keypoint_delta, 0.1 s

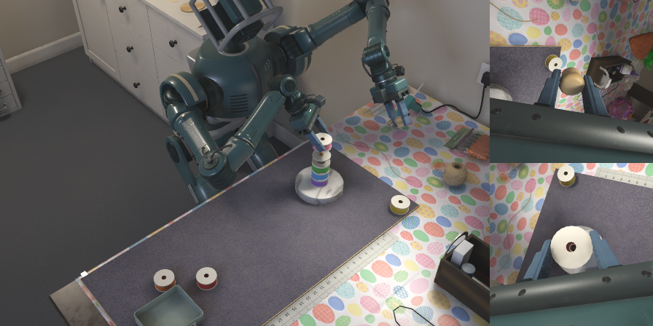R 197 1099 1294, 56 80 -21, -36 0 -93, 54. L 426 1065 1332, 37 79 -48, 49 -61 -63, 32. Base. Camera 1306, -2 67 74, 100 3 0

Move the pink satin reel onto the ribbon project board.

R500497500498500495502500505 L500500500495506507505493493 B500500500
